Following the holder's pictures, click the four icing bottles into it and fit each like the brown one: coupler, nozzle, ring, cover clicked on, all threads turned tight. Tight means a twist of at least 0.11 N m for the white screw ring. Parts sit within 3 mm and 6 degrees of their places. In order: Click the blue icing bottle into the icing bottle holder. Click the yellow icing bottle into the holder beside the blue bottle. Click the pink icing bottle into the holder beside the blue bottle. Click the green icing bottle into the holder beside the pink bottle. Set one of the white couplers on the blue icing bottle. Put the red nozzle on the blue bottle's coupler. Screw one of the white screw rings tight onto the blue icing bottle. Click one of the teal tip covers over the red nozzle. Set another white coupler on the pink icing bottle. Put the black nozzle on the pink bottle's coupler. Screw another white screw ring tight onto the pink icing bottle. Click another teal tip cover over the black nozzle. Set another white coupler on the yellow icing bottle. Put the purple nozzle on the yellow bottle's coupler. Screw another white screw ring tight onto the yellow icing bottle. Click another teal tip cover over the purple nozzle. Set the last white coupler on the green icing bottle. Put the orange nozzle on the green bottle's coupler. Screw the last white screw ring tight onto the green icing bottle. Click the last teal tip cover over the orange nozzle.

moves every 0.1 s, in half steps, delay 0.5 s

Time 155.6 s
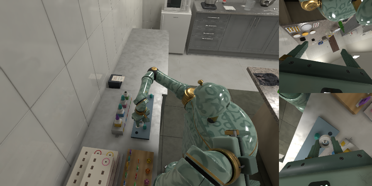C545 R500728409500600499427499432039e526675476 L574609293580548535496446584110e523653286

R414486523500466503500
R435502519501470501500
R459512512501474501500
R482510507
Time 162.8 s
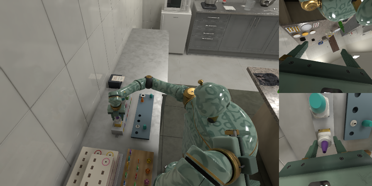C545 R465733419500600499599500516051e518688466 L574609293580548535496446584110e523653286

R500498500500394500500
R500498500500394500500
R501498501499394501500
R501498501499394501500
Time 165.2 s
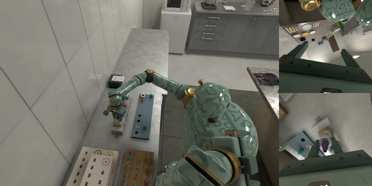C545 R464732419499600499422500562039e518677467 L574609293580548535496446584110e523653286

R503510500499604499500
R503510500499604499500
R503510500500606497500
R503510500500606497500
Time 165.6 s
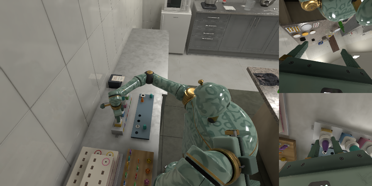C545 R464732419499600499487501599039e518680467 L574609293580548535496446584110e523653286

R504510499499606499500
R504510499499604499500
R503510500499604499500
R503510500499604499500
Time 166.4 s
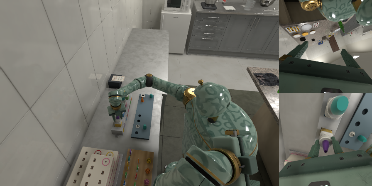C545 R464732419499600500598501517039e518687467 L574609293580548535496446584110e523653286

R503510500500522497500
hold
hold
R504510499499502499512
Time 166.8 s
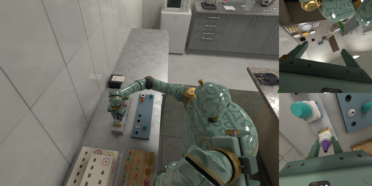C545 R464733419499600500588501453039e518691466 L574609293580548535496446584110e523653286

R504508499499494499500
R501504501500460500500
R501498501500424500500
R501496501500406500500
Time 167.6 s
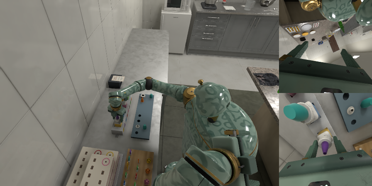C545 R465734419499600499596500471051e518691466 L574609293580548535496446584110e523653286

R500498500501396501500
R500498500501398501500
R501498501500398500500
R501496501500398500500
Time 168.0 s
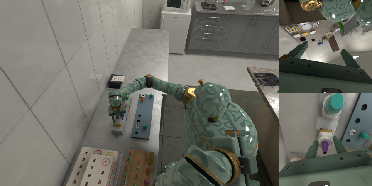C545 R465734419500600499589501545051e518686467 L574609293580548535496446584110e523653286

R500496500500400500500
R501498499500398500500
R501498499500398500500
R501498501500398500500
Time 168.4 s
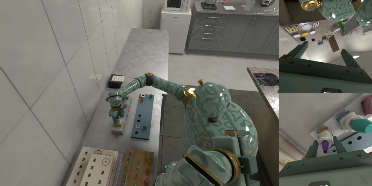C545 R465733419500600500533501595051e518683467 L574609293580548535496446584110e523653286

R500496500500398500500
R500498500500398500500
R500498500500400500500
R503498500500404500500
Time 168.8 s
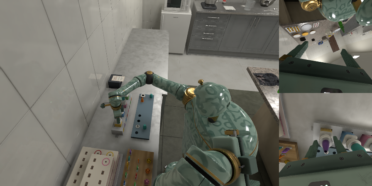C545 R465733418500600499458500591051e518679467 L574609293580548535496446584110e523653286

R503496500500414500500
R500498500500440500500
R500500500500468500482
R501502499500486500500
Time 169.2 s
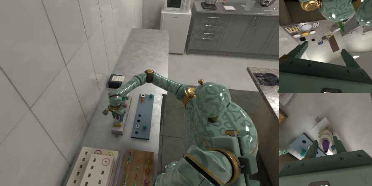C545 R465733419500600499407500537051e518676467 L574609293580548535496446584110e523653286

R503504500500502500500
R504506499500532500500
R504506499499562499500
R504508499499586499500
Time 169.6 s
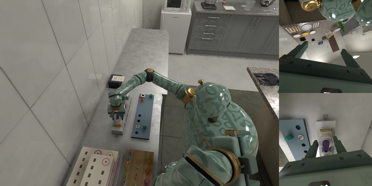C545 R464733419499600499400499491040e518674467 L574609293580548535496446584110e523653286

R504508499500600500500
R504510499499604499500
R504510499499604499500
R504510499499604499500
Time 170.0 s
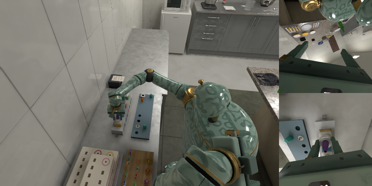C545 R464733419499600499400499505038e518675467 L574609293580548535496446584110e523653286

R504510499499606499500
R504510499499606499500
R504510499499604499500
R504510499499604499500
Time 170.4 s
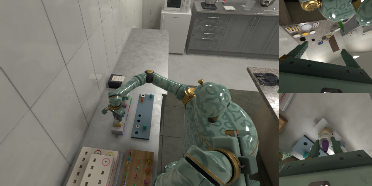C545 R464733419499600499435500576038e518678467 L574609293580548535496446584110e523653286

R504510499497604500500
R504510499497604500500
R504510499499606499500
R504510499499606499500
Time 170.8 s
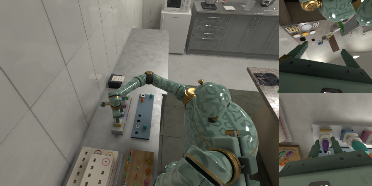C545 R464733419499600500506500600038e518681467 L574609293580548535496446584110e523653286

R504510499499606501500
R504510499500606500500
R506510500499604499500e501532499
R506508500497602500500
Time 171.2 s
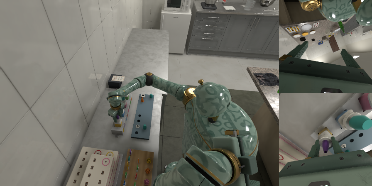C545 R464733419499600500566501575038e518683467 L574609293580548535496446584110e523653286

R504508499499598499500
R504506499500574500500
R506506500500544500500
R506506500500524500500
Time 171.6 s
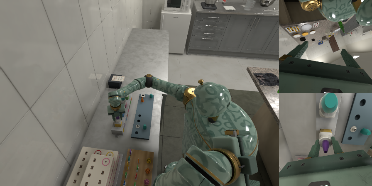C545 R464733419499600500600501507038e518687466 L574609293580548535496446584110e523653286

hold
hold
R506506500499506499513
hold
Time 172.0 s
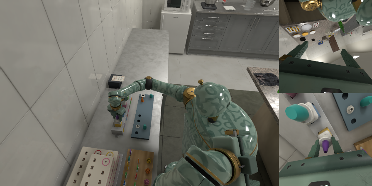C545 R464733419499600500586501449038e518691466 L574609293580548535496446584110e523653286

R503502500500506500500
R500498500
R500496500
R500482500
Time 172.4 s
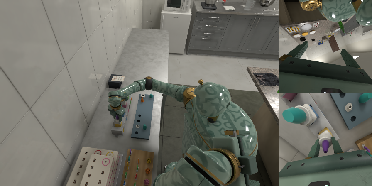C545 R465733419500600499585500447051e518692466 L574609293580548535496446584110e523653286

R500462500
R500436500
R506420500500498500500
R524422499500484500500
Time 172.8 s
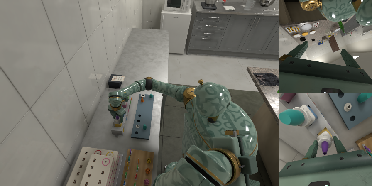C545 R465734419500600499583500445051e518692466 L574609293580548535496446584110e523653286

R544440499500472500494
R564478499500464500500
R578514496500462500500
R581538496501462499500
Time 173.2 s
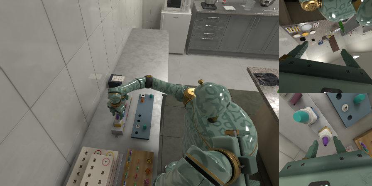C545 R465721419500600499584500445051e517685465 L574609293580548535496446584110e523653286

R579546498501462499500
R576552498499460499500
R575554496499460499500
R574558498500462500500
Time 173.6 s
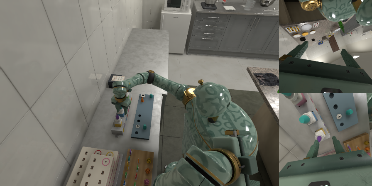C545 R477716418499600499594501467045e522682472 L574609293580548535496446584110e523653286

R571560498501462499500
R566560496500462497500
R561556496499462499500
R544544499499466499500
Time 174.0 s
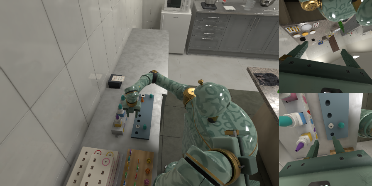C545 R494727418499600500600501496045e529688479 L574609293580548535496446584110e523653286

R528530500500472500500
R514516500
R504504499500496500500
hold
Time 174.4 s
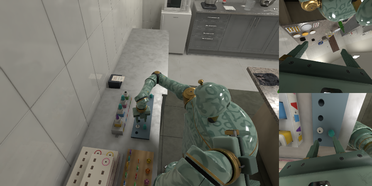C545 R508740417499600500597501524045e535693483 L574609293580548535496446584110e523653286

R500498500
R500502500
R500524500
R500544500
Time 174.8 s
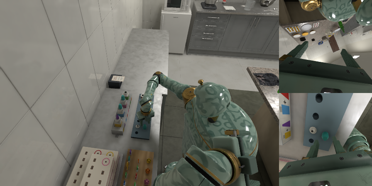C545 R512744417499600500593501536045e537694484 L574609293580548535496446584110e523653286

R501550501
R501542501500500500500
R500528500
R501514499
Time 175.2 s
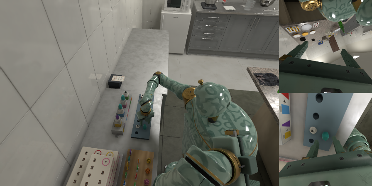C545 R511746417499600500593501536045e537695484 L574609293580548535496446584110e523653286

hold
hold
R500498500500500500473
hold
